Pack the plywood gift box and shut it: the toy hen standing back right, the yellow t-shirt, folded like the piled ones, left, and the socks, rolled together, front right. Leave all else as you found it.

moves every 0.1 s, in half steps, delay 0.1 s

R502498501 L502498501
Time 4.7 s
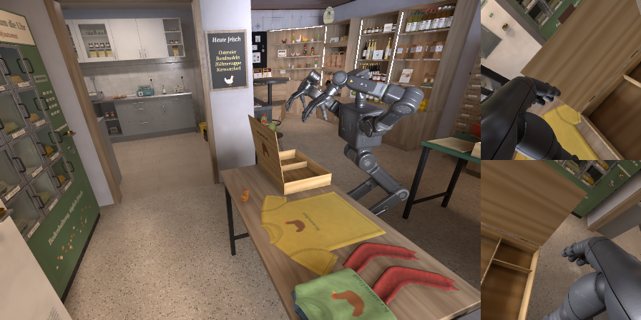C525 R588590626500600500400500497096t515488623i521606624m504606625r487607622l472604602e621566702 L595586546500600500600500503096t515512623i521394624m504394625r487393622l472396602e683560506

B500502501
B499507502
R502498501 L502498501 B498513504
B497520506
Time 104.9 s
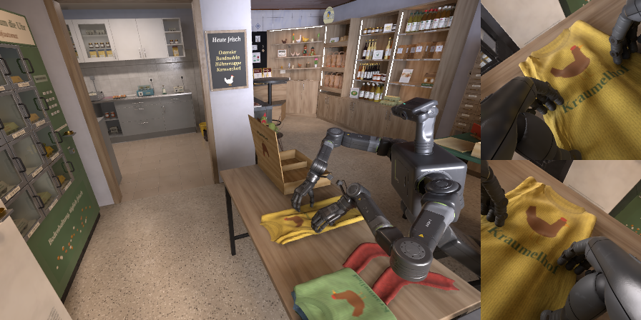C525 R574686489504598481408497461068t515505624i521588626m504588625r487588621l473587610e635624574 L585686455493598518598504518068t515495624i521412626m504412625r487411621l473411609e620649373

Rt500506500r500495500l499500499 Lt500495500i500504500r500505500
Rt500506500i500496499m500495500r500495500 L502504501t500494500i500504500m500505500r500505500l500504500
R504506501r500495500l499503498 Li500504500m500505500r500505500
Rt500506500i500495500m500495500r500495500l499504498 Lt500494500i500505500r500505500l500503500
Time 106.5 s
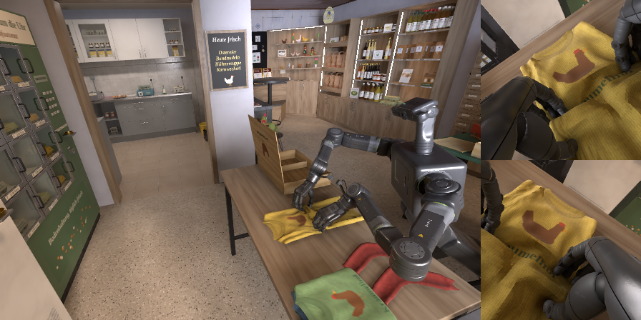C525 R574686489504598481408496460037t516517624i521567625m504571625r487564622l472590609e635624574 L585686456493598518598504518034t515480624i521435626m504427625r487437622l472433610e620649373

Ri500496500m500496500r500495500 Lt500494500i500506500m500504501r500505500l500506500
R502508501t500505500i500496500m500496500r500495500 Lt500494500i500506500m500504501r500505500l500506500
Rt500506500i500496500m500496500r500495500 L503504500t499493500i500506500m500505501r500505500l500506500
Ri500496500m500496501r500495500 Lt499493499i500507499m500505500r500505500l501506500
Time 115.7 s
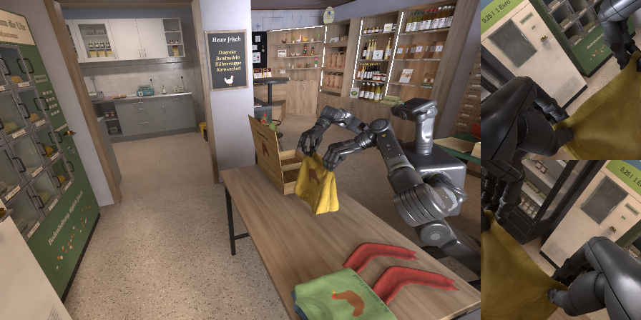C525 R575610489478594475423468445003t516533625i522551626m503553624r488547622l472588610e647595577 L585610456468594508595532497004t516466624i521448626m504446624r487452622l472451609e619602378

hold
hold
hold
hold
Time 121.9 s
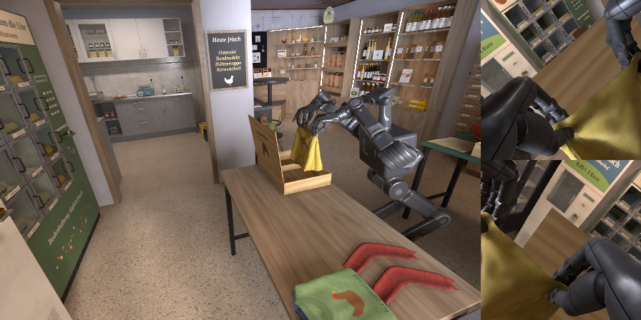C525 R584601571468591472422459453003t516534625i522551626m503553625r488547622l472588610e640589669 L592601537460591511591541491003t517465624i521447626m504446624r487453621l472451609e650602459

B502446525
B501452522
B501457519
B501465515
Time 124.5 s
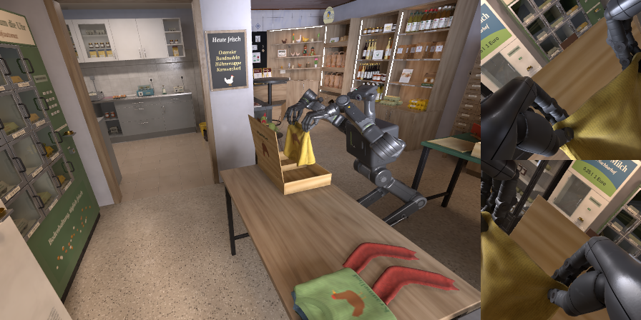C525 R573602585471591470426459446003t516534625i522551626m503553625r488547622l472588610e624591687 L584602552460591508591540499003t516465624i521447626m504446624r487453621l472451609e655604483

R468512489 L466512487
R469514490 L469514490
R472516493500502500500e492504488 L474514491
R477518494 L477516494
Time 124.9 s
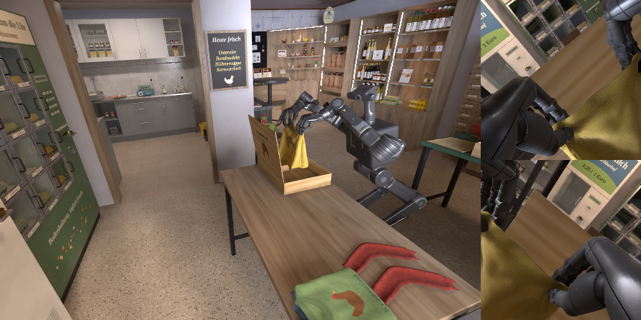C525 R566605583471591470426459447003t516534625i522551626m503553625r488547622l472588610e621592683 L577605549460591508592540498003t516465624i521447626m504446624r487453621l472451609e654607483

R481522495 L480520493
R484526494 L483528496
R486534498 L485534496e502518491
R487538497 L487538497e503520490
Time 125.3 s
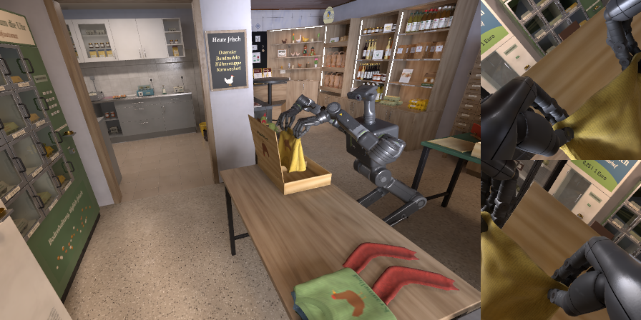C525 R562611582471591470425459448003t516534625i522551626m503553625r488547622l472588610e620595682 L573611548460591508591540498003t516465624i521447626m504446624r487453621l472451609e653610482

R487540497 L488538498e502520491
R488538495 L487540497
R485538496 L484538494499502502500
R483536496502498501500 L481536495
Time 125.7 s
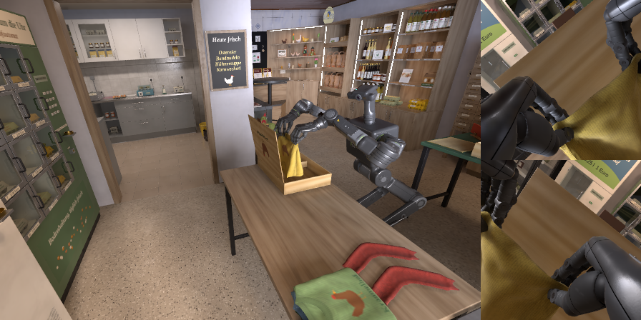C525 R559619581471591470425459448003t516534625i522551626m503553625r488547622l472588610e618598682 L570619547460591508591541498003t516465624i521447626m504446624r487453621l472451609e653614481

R478534495 L480534493
R477532494502498501500 L478532495497502500500
R475526492502498501500 L477526494
R475518492 L474516494
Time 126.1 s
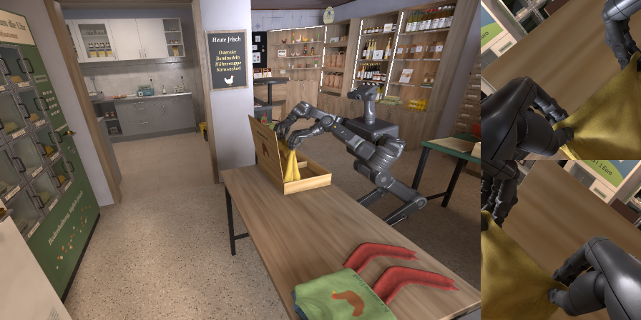C525 R554626579471591471426460446003t516534625i522551626m503553625r488547622l472588610e615602680 L565626546460591508591541496003t516465624i521447626m504446624r487453621l472451609e652618481

R472508493 L471510491
R471504491 L469506490
R466504490e488506477 L466504490
R464502490e491504474 L464502490
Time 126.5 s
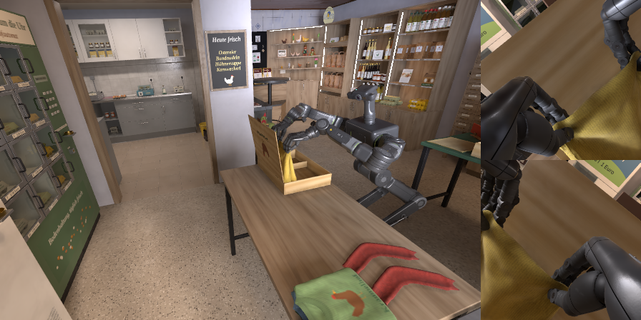C525 R548628577471591471426460446003t516534625i522551626m503553625r488547622l472588610e613604676 L558628543460591508591541496003t516465624i521447626m504446624r487453621l472451609e650620483

R462500489e490504471 L462502489
R462500489 L462500489e486498514
R468500491 L468500491e491494511
R474498494 L475494495e491496511
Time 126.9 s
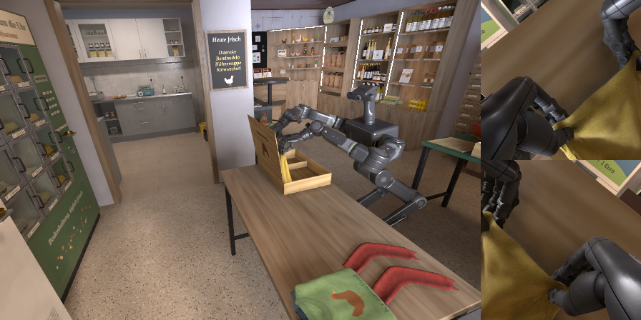C525 R540629575471591471426460446003t516534625i522551626m503553625r488547622l473586610e611604670 L550629541460591508591541496003t516465624i521447626m504446624r487453621l472451609e647620485

R484500497 L487498497
R493500499 L496498499
hold
hold
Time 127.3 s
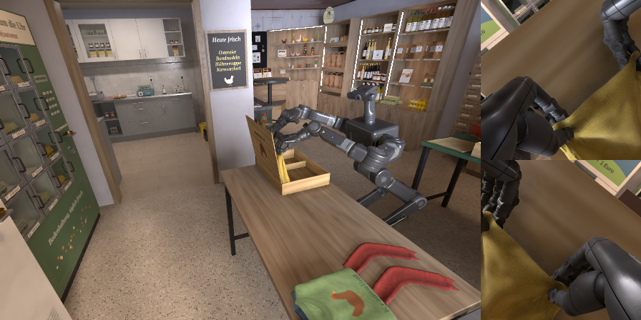C525 R538629574471591471426459446003t516534625i522551626m503553625r488547622l473586610e611605669 L548629541460591508591541496003t516465624i521447626m504446624r487453621l472451609e647620486

R502500501500498500500
hold
hold
hold
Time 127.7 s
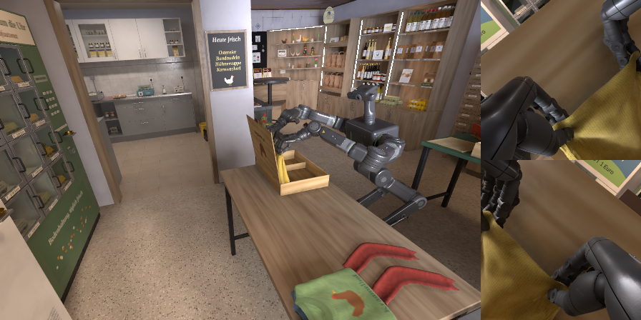C525 R538629574470591471427459446003t516534625i522551626m503553625r488547622l473586610e611605669 L549629541460591508591541496003t516465624i521447626m504446624r487453621l472451609e647620486

hold
hold
hold
hold
hold
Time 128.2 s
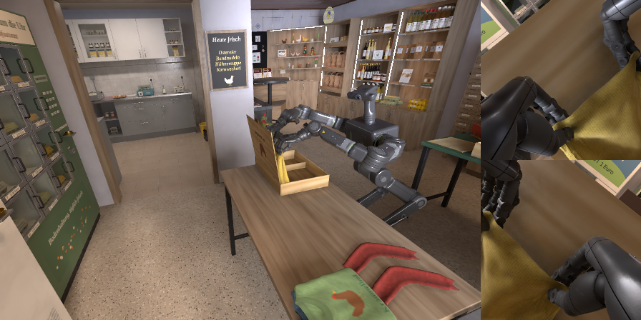C525 R538629574470591471427459446003t516534625i522551626m503553625r488547622l473586610e611605669 L549629541460591508591541496003t516465624i521447626m504446624r487453621l472451609e647620486

hold
R502508501 L503506500
R504518501 L506516499
R509530502 L510526501
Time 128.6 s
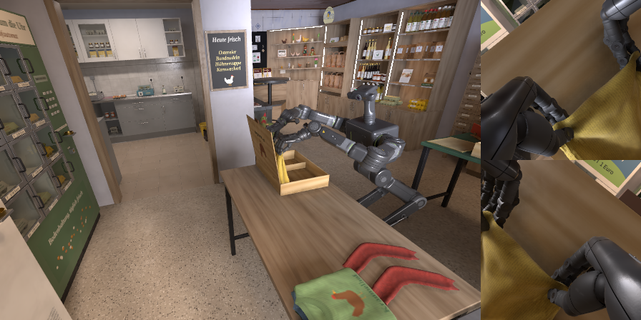C525 R538629574470591471427459446003t516534625i522551626m503553625r488547622l473586610e611606669 L549630541460591508591541496003t516465624i521447626m504446624r487453621l472451609e647621485

R510534503 L512528502
R515534504 L514530502500502500500
R519532505500498497500 L517528504498502499500
R523528506501498496500t502527489i497483492m501495497 L523526506
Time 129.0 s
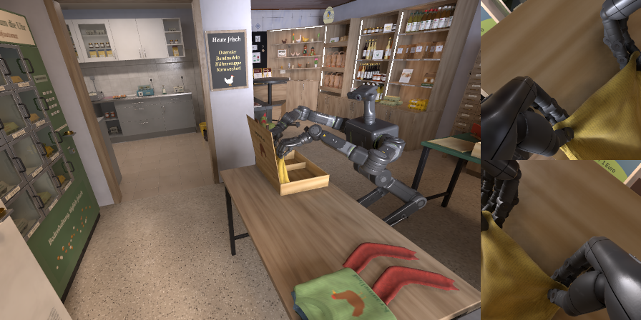C525 R540636575471591471427459445003t516534625i522551626m503553625r488547622l472588610e610608672 L551636540460591508591541495003t516465624i521447626m504446624r487453621l472451609e649624483

R528522507t501519494i498487495m501497499l500502499 L526522509500500497500
R529518509503500497500t500516495i498488495 L530518507500500497500
R532512509t500515495i497488495m500497499 L530512507498500496500
R534508510504498498500t500518494e507490514 L532506509
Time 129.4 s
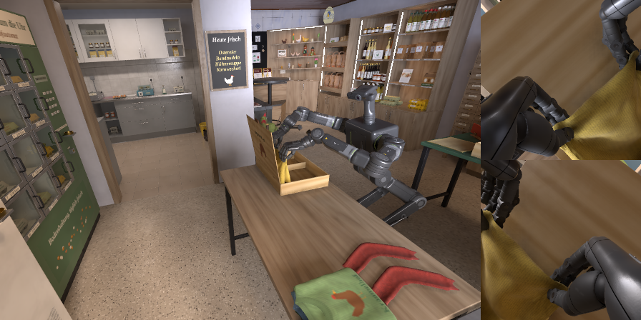C525 R545641576473592472426461445004t516533625i523550625m504553625r488547622l472587610e611609675 L556641542461592507592539495003t516465624i521447626m504446624r487453621l472451609e651626481

R535504511t500517495i498490496e509490518 L534504510498502496500
R536502510504498498500 L536502510
R536502510 L538502511498502496500
R536504510504498498500 L536504510e511496491
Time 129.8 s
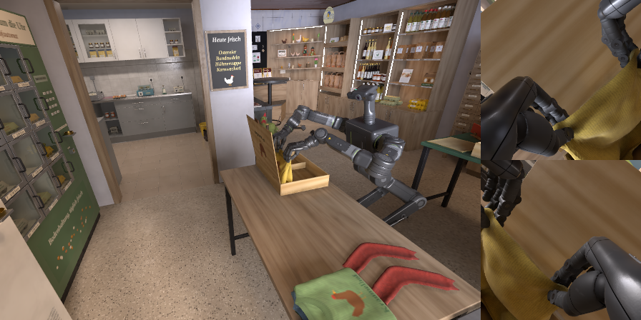C525 R552642578474593474426463443004t515532625i522549625m504553625r488547622l472587610e613608678 L562642544463593507593537494003t516465624i521447626m504446624r487453621l472451609e653626479

R535506508 L534506510500502497500e509496492
R534508510503498497500 L532508509500502497500e509500492
R532510509 L532512509498502496500e508502494
R532514509503500497500t501520493i498489495m501497498 L532514509
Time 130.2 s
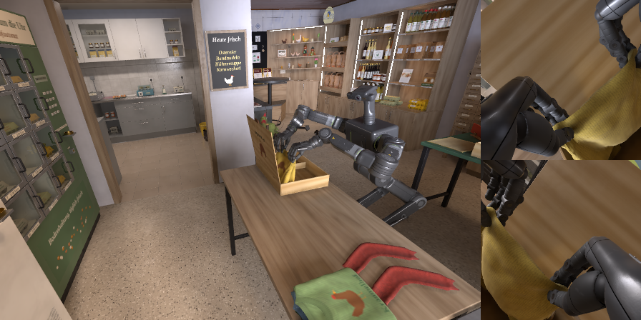C525 R559644580476594475427466442004t516532625i522549625m504553625r488547622l472587610e614608681 L569644545465594507593535493003t517465624i521447626m504446624r487453621l472451609e655625478

R532518509t501517495i498490497m501497499 L531516510500500497500
R531518510503500497500t501519494i498490496 L529518509500500497500
R529520509t501517495 L529520509498500496500
R529520509 L529520509498500496500
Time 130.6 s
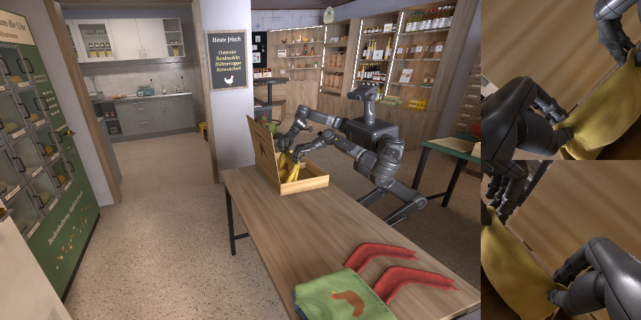C525 R565648581477595477426468441004t516533625i521551626m504553625r488547622l472587610e614609684 L575648547467594506594533492003t517465624i521447626m504446624r487453621l472451609e656627476

R529522509503500497500 L529520509
R529520509 L528520507500500497500
R528520507503498497500 L528520507500500497500
R528520507e504502508 L528520507500502497500
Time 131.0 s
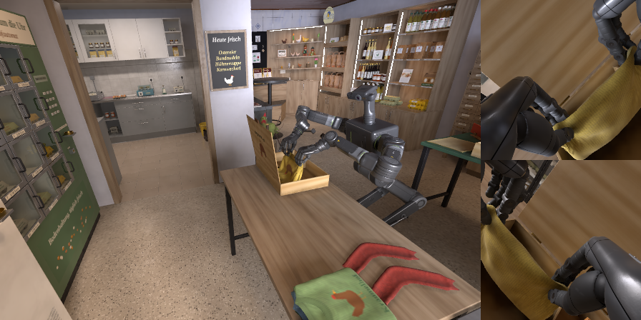C525 R570652583478595478425469441004t515533625i520551626m504553625r488547622l472587610e615611686 L580652548469595506595531492003t517465624i521448626m504446624r487453621l472451609e658628475

R526522506 L528522507500502497500
R526522506503500500500 L526522506
R528524507 L526524506497500497500
R526522506503498500500 L526522506
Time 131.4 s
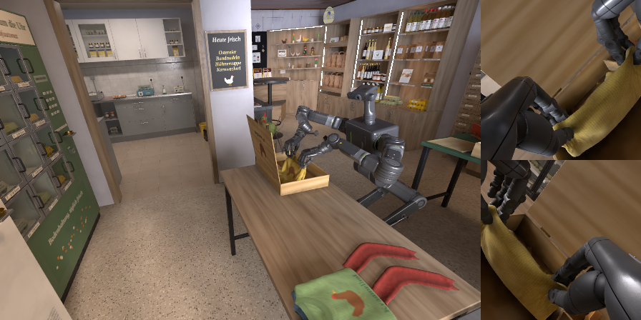C525 R575657584479596479426471440004t515533625i520551626m504553625r488547622l472587610e615612687 L585657550471595506595530492003t517465624i521448626m504446624r487453621l472451609e659630474

R526522506501498498500 L526522509497502497500
R526522506503498497500 L526524509
R525522508 L526524506500502497500e507504495
R526522509503500500500 L526522506
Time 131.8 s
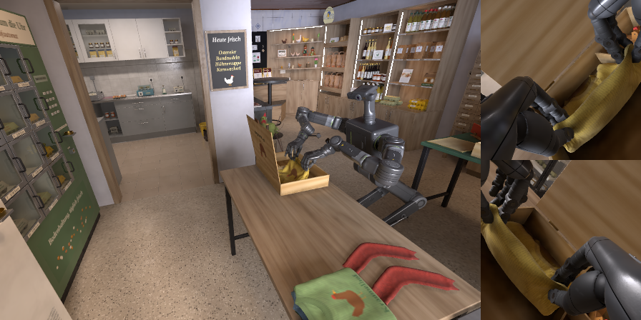C525 R580662585481596480426473438004t515533625i520551626m504553625r488547622l472587610e615614689 L590662551472596504595528490003t517465624i521448626m504446624r487453621l472451609e660632474

R528524507 L528520507498500499500
R528522507503500500500 L526520509
R528522507 L526520509497500497500
R528520507503500500500 L528522507
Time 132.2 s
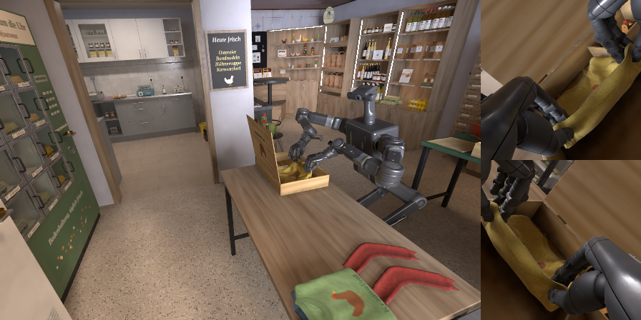C525 R585667587481596482426474438004t515533625i520551626m504553625r488547622l472587610e615617690 L595667552473596504596527490003t517465624i521448626m504446624r487453621l472451609e660634474

R526520506e500504503 L526522506
R523516506 L522518505498500499500
R517510504 L516510506
R510508503 L510506503
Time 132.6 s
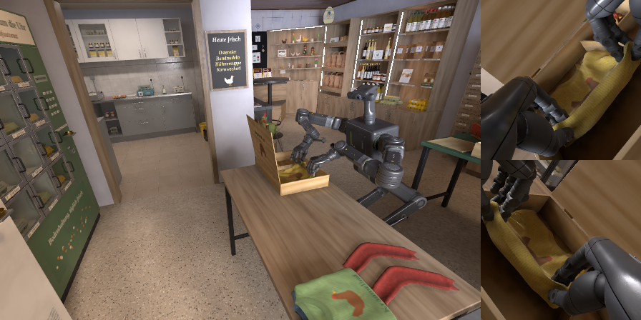C525 R590671588481597483426474438004t515533625i520551626m504553625r488547622l472587610e615618690 L600671553474597503596526490003t517465624i521448626m504446624r487453621l472451609e661635474

hold
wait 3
L502496501
hold
R502498501503500500500 L502498501498500499500
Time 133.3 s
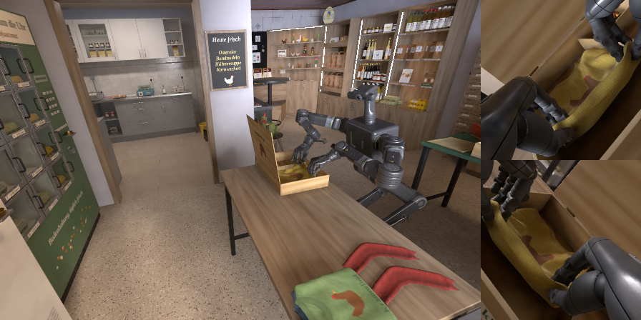C525 R590672588481597483426474438004t515533625i520551626m504553625r488547622l472588610e615618690 L601672554474597503596526490003t517465624i521448626m504446624r487453621l472451609e661635474

R502500501504500498500 L502500501500500497500
R502502501504500495500 L502502501499500494500
R500502500505500494500 L502504501499500492500
R501502498505500494500 L502504501499498492500
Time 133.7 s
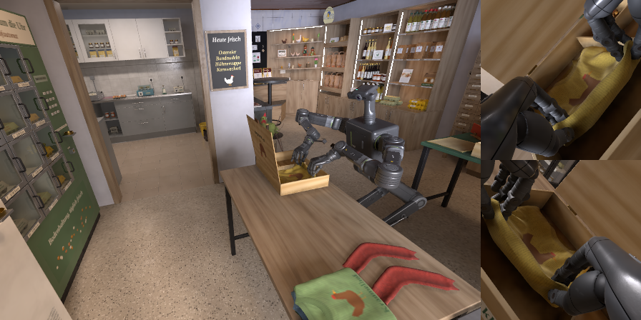C525 R590672588483598486425478437004t515533625i520551626m504553625r488547622l472588610e615617689 L601673554478598502597522490003t517466624i521448626m504446624r487453621l472451609e660635474

R501504498504502495500 L502502501499498492500
R502504501504502495500 L502502501
R502504501505502494500 L502502501498500493500
R502502501507500495500 L502504501499500492500
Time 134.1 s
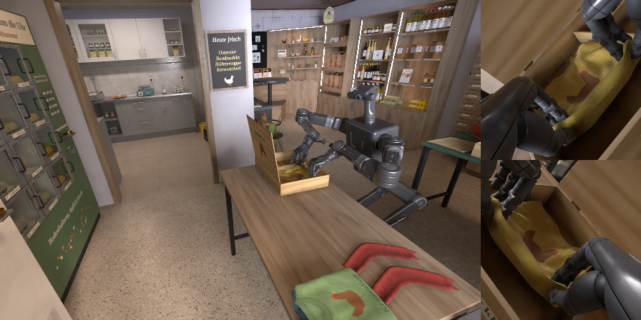C525 R590674588487599489424483438004t515533625i520551626m504553625r488547622l472588610e614617687 L601674554483598501598517490003t517466624i521448626m504446624r487453621l472451609e659635475

R501502498507500495500 L502502501499498492500
R500502500504500495500 L502502501499498494500
L502502501498500496500
R502500501501500498500 L502500501500500497500
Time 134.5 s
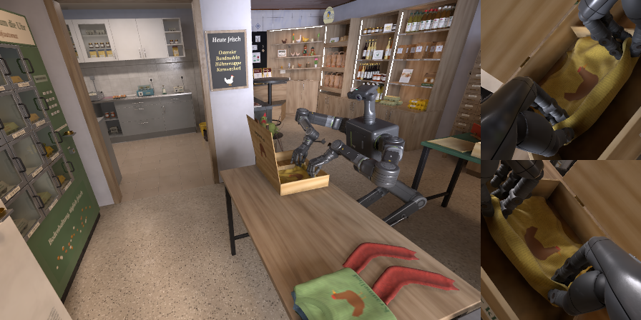C525 R590675588490599492423487437004t515533625i520551626m504553625r488547622l472588609e614616686 L601675554487599501599513491003t517466624i521448626m504446624r487453621l472451609e657635476

hold
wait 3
Ri500489496m500498499 Lt502470488
Rt500509497i500497499m500503500r499507501l500498500 Lt501480492i499511495m501499499r500494501l499494502
Rt500496499i501512501m500512500r498517501l500493501 Lt499500498i500493499m500488501r499486501l498484502
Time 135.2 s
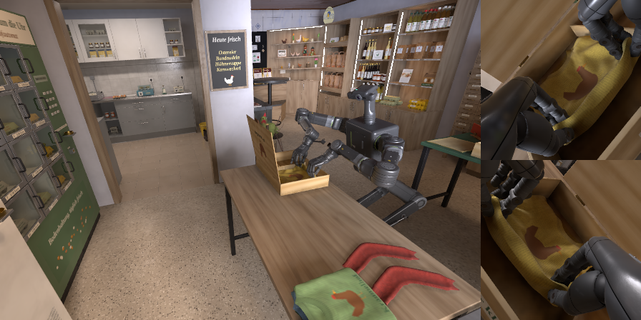C525 R590675588490599493423488437004t516533625i522551626m504554625r487548622l472588610e613616686 L601675554488599501599512491004t517466625i521447626m504446624r487451622l472450609e657635476

Rt499487499i499520500m500517500r499526502l501491500 Lt498514500i500480499m500485501r499479500l500478501
Rt500485500i500522499r500519501l500494499 L502498501t498518501i500481500m500485501r500479500l501479499
Rm500511500r501508499l500497498 Lt499517501i500483499m500488501r501486499
Rt500496500i500506499r501505498 Lt500506500i500494499m500493500l501494499
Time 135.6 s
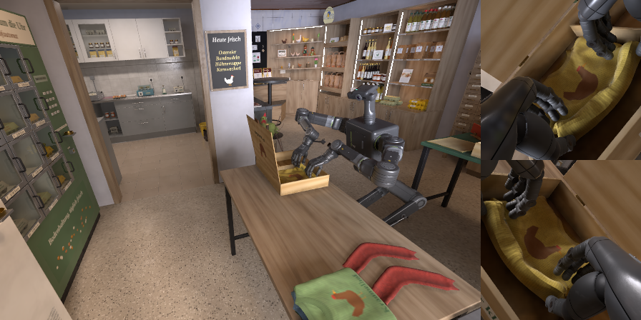C525 R590675588490599493423488437037t515520625i521573626m504571625r487572623l472577610e613616686 L601675554488599501599512491038t515481625i521427626m504428625r487428622l472425610e657635476

Lm500497500
Lt500498500i500501500
Lr500499500
hold
hold
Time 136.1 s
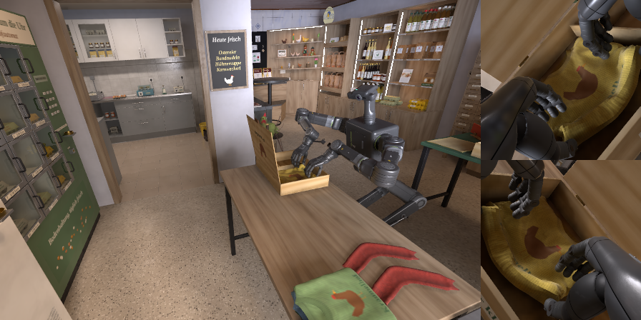C525 R590675588490599493423488437040t515519624i521574625m504574625r487575622l472577610e613616686 L601675554488599501599512491040t515481625i521426625m504425625r487425621l472423609e657635476

R503488503501502498500 L502488501500500497500
R506476502503502497500 L504476501
R512466502503500497500 L510468503498500496500
R519468505501500496500 L519468505498500496500
R528470510e511474509 L526470509500500497500
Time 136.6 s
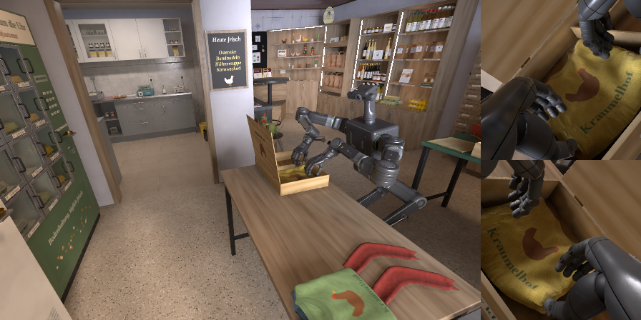C525 R592670588492600494423490437040t515519624i521574625m504574625r487575622l472577610e614612686 L602670554490600500599510491040t515481625i521426625m504425625r487425621l472423609e656632477

R532472511e511478509 L531472510501498498500e498480499
R527466512498504499500e511480512 L529466506504496498500e503476497
R517460511495506496500e513482513 L521460500506494499500
R507456511495508496500 L514456496506494499500
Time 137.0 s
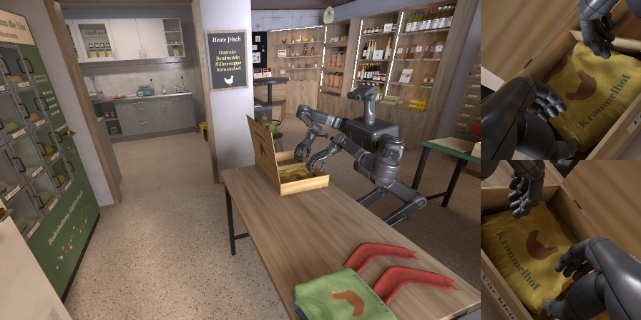C525 R597664590494600493421491439040t515519624i521574625m504574625r487575622l472577610e617608688 L607664555491600502599509493040t515481625i521426625m504425625r487425621l472423609e657627476

R502458510497508497500 L507456495503492500500
R498458509498508499500 L502458491503492500500
R495458509498508499500 L501458490503492500500
R494458510498506499500 L499458489503492500500
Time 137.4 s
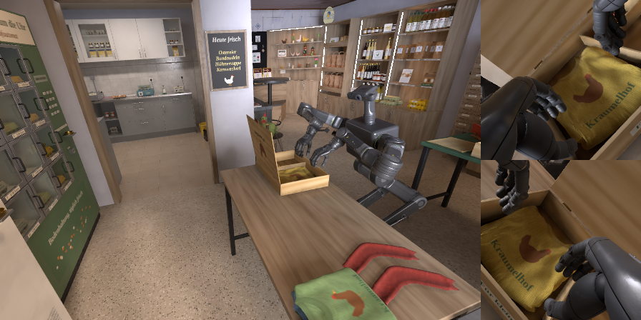C525 R597656592495600491418491443040t515519624i521574625m504574625r487575622l472577610e619604690 L608656554491600504600509499040t515481625i521426625m504425625r487425621l472423609e658624476

R492458509498506499500 L499458489500494500500
R489458509498508499500 L495458488500494500500
R485456508498508499500 L492456485502492501500
R482458509498508499500 L490458484503492500500
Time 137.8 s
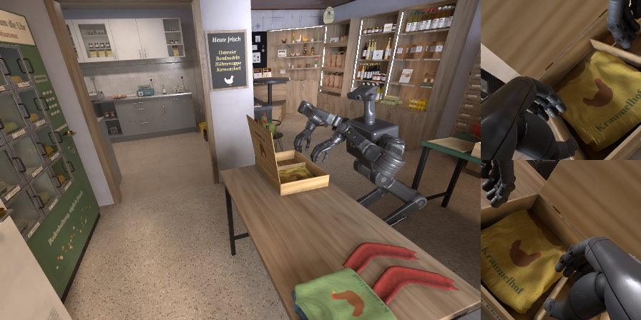C525 R595648594496599491415491448040t515519624i521574625m504574625r487575622l472577610e621602691 L607648551491599505600509503040t515481625i521426625m504425625r487425621l472423609e659620476

R479460509498506499500 L489460483503492500500
R481466507497506500500e509484502 L487468484
R485476506e507486501 L489474488500496500500
R492486504500504500500e503492500 L495484493
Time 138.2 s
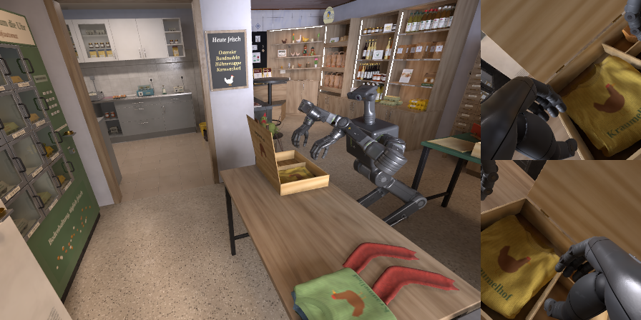C525 R590641595496599489413491452040t515519624i521574625m504574625r487575622l472577610e622599692 L605641548491599506599508508040t515481625i521426625m504425625r487425621l472423609e659618475

hold
hold
hold
hold
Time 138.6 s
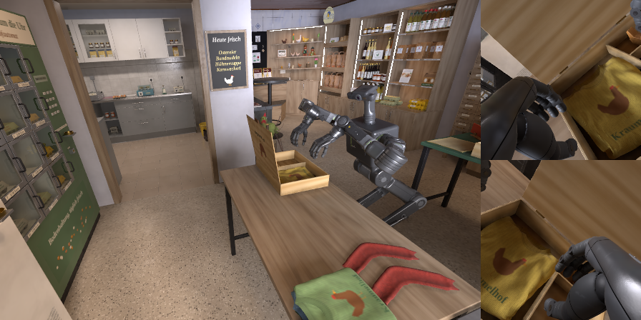C525 R590640595496599490412492453040t515519624i521574625m504574625r487575622l472577610e622599691 L604640547491599506599508509040t515481625i521426625m504425625r487425621l472423609e659618476

hold
R503498500
R501498498
R501498498
hold
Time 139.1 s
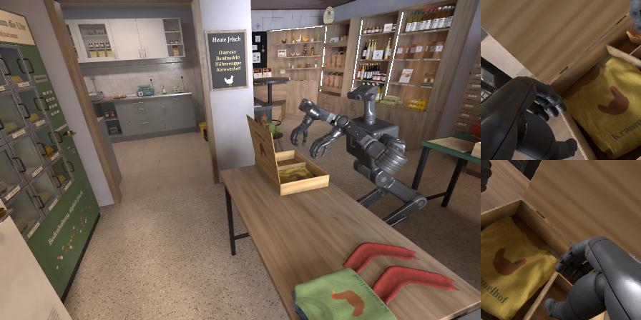C525 R590640595496599490412492453040t515519624i521574625m504574625r487575622l472577610e622599691 L604640547491599506599508509040t515481625i521426625m504425625r487425621l472423609e659618476

hold
Li500499500
Lt515494500i501488501m500496501r500499500
Lt540475493i502468497m500479503r499487502l499496499
Lt551453478i504447483m500446495r498463498l495482496
Lt537438462i504450477m500432479r496445486l492471490
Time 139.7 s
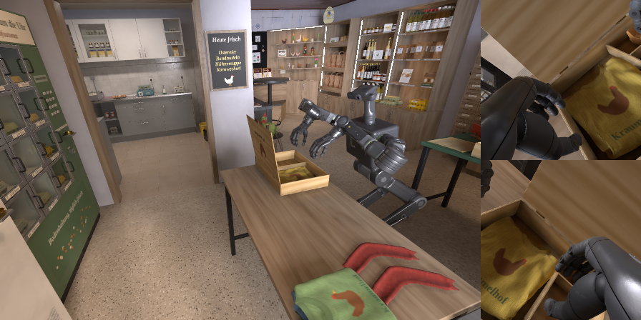C525 R590640595496599490412492453040t515519624i521574625m504574625r487575622l472577610e622599691 L604640547491599506599508509045t543467623i522404625m504411628r487417623l472421609e659618476

Lt502437455i503467479m501448475r496448476l491465482
Lt488459470i502484486r498468479l493472480
Lt488483487i501495495m500496496r500491493l497489492
Lt495498500i501502502m500510509r501503503l499496497
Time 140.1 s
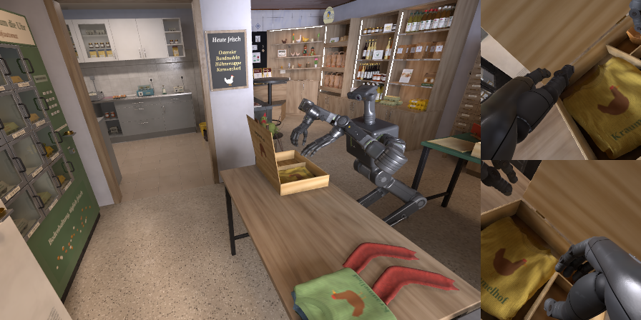C525 R590640595496599490412492453040t515519624i521574625m504574625r487575622l472577610e622599691 L604640547491599506599508509030t561400576i526360600m505349605r483359601l461382590e659618476

Lt495507509i502509509m500554523r501528517l500508506
Lt489514515i502522517m501598498r505580510l506545515
Lt481519515i502525517m501593456r507597469l515577492
Lt478515510m499554441r505570444l516569461
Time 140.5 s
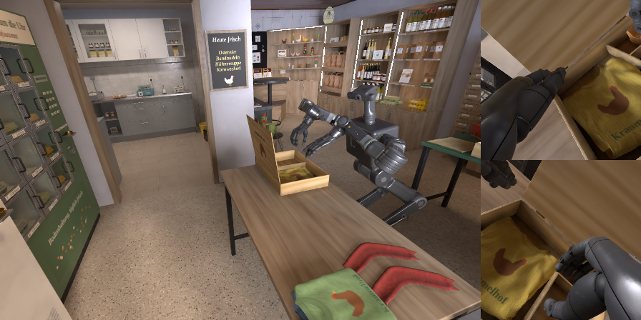C525 R590640595496599490412492453040t515519624i521574625m504574625r487575622l472577610e622599691 L604640547491599506599508509000t551408588i528375613m506430620r486417620l464410604e659618476

Lt486509503i500511505r502524448l515533452
Lt493504500l506505473
Lt499503501m500500494r500499493l500500492
Ri500501500 Lm500499495r500500498l500500497
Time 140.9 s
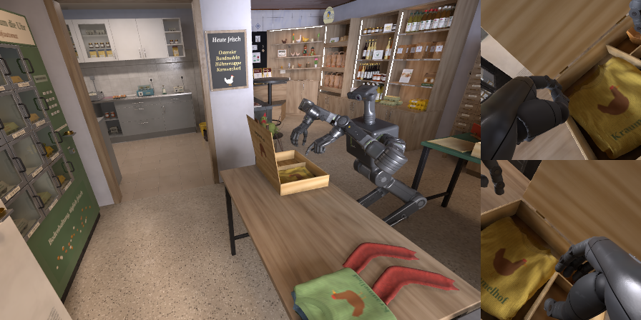C525 R590640595496599490412492453040t515519624i521574625m504574625r487575622l472577610e622599691 L604640547491599506599508509000t533420594i529390621m505461568r490463561l478463558e659618476

Rt515506500i501512501m500505502 Lt500502501r500499498l500500498
Rt541527492i502532497m499521503r499512501l499503499 Lt500501500l500500498
Rt551548477i504554483m500554495r498535498l495517496 Ll500499499
Rt536562461i504550477m500567479r496554487l492529490
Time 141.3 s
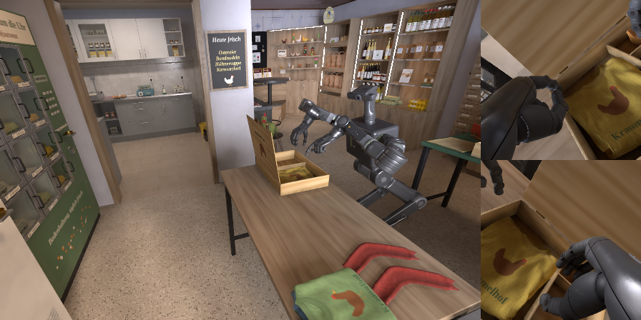C525 R590640595496599490412492453044t544533622i522596625m504588628r487582623l471579609e622599691 L604640547491599506599508509000t533422595i529390621m505460564r490462559l478463555e659618476

Rt501563454i503533478m501552475r496553477l490537480
Rt488541469i502516486r497533479l493527481
Rt488518487i501505495m500505496r500510492l498510492
Rt493502502i501497503m500490509r501498502l500503498
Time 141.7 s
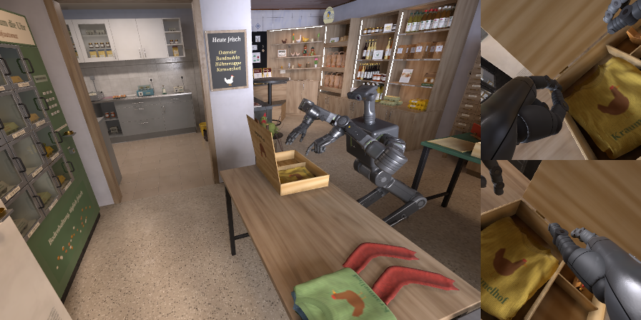C525 R590640595496599490412492453028t561602574i526641600m505650605r482641601l461618590e622599691 L604640547491599506599508509000t533422595i529390621m505460564r490462558l478462555e659618476

Rt495492511i502488511m500446522r502472517l500492506
Rt489485516i502477518m501402497r505420509l506455515
Rt482480516i502479514m501407455r506402468l514423492
Rt478485510m499446442r505431443l515432463
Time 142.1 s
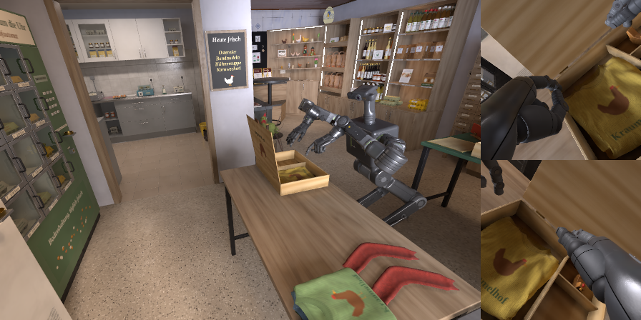C525 R590640595496599490412492453000t551592588i528624614m507570619r487583620l464590604e622599691 L604640547491599506599508509000t533422595i529390621m505460564r490462558l478462555e659618476

Rt486491504i500490505r502477449l514467452
Rt494496500l507495471
Rt499497500m500500494r500501493l500500490
Rt500497501m500501495l500500498
